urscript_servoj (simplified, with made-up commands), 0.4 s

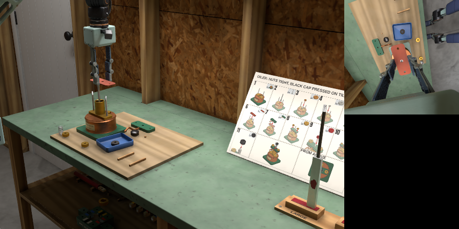R joints 30 41 52 95 -36 63 -57, 544 58 241, 0 0 -100, -100 0 0, 41. Torso joints 428. Base. Camera -304 -1130 650, 66 66 -36, 70 -71 0
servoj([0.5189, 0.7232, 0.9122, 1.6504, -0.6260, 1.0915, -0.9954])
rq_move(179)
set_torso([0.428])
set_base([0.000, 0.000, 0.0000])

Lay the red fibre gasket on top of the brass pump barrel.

servoj([0.4104, 0.7548, 0.8935, 1.5830, -0.6292, 1.1138, -0.9355])
rq_move(197)
